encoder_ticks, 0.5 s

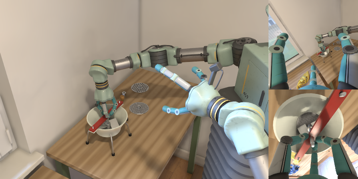R joints 74 32 -72 45 -134 110 14, 614 -336 171, -10 11 -99, -77 63 15, 20, tips 0 -24 146, 9 11 143, -11 12 143. L joints 64 55 -27 134 -102 52 -80, 431 101 607, 43 -90 -7, -88 -44 17, 142, tips 0 82 147, 71 -41 147, -71 -41 147. Torso joints 489. Base. Camera 642 762 1050, -12 -82 -56, -99 15 -1
2888,2414,1228,2560,518,3305,2213,20,0,-24,146,9,11,143,-11,12,143,2777,2679,1741,3568,885,2641,1136,142,0,82,147,71,-41,147,-71,-41,147,489,0,0,2048

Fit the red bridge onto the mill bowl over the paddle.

2888,2415,1228,2560,518,3305,2213,32,0,-31,146,17,15,144,-18,15,144,2777,2679,1741,3568,885,2641,1135,142,0,82,147,71,-41,147,-71,-41,147,489,0,0,2048
